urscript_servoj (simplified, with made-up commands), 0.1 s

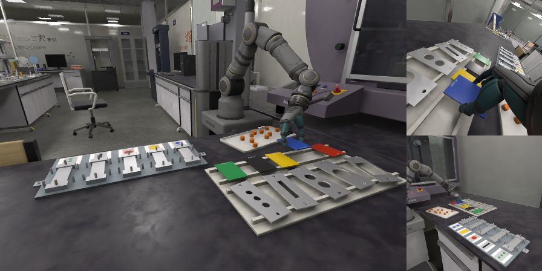R joints -9 26 1 103 126 -53 -40, 540 -41 861, 34 -1 -94, 0 -100 1, 35, tips 13 6 104, 13 71 105, 5 37 56. Torso joints 458. Base. Camera 1009 -529 1112, -87 34 -35, 37 93 -1
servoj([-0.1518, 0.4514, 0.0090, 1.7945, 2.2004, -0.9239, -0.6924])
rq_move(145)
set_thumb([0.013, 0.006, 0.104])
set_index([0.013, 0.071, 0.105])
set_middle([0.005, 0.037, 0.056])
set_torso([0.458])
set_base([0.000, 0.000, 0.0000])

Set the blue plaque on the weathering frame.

servoj([-0.0430, 0.3304, -0.0488, 1.9598, 2.1479, -0.7870, -0.7485])
rq_move(192)
set_thumb([0.014, 0.021, 0.103])
set_index([0.014, 0.056, 0.104])
set_middle([0.005, 0.037, 0.055])
set_base([0.000, 0.000, 0.0001])
